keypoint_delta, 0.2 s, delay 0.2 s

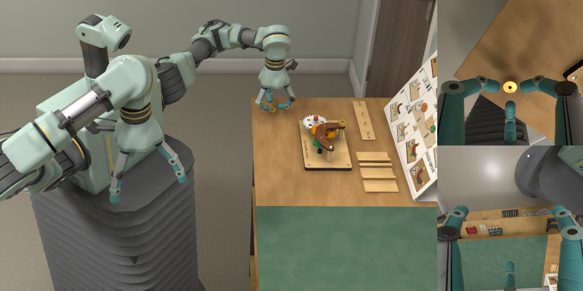R -163 852 968, 0 100 0, 59 0 81, 142, tips 0 -82 147, 71 41 147, -71 41 147. L 159 1142 1615, -1 100 0, 95 0 -30, 35, tips 0 26 133, 22 -13 132, -22 -12 132. Base. Camera 1163, 0 63 78, 100 1 0

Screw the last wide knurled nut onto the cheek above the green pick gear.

R500500500500500500500500500 L499517499492500503511501497t500494500i496502500m504502500 B500500500
